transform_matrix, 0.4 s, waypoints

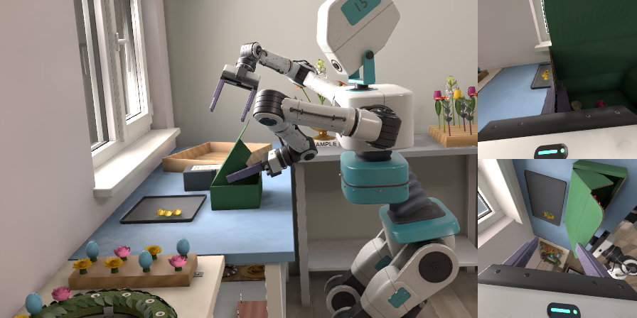R 501 -90 301, 32 59 -74, -93 7 -35, 97. L 494 27 104, 95 0 -32, 1 -100 2, 2. Base. Camera 311 1850 543, 8 -98 -20, -100 -7 -7
right matrix: 0.154 -0.934 0.324 0.501 -0.804 0.072 0.590 -0.090 -0.574 -0.351 -0.740 0.301; gripper: 0.097
left matrix: 0.324 0.008 0.946 0.494 0.017 -1.000 0.002 0.027 0.946 0.015 -0.325 0.104; gripper: 0.002
base: 0.000 0.000 0.000

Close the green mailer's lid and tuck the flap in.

right matrix: 0.212 -0.926 0.313 0.506 -0.794 0.024 0.608 -0.080 -0.570 -0.377 -0.730 0.292
left matrix: 0.328 0.008 0.945 0.494 0.020 -1.000 0.002 0.027 0.944 0.018 -0.328 0.103; gripper: 0.000
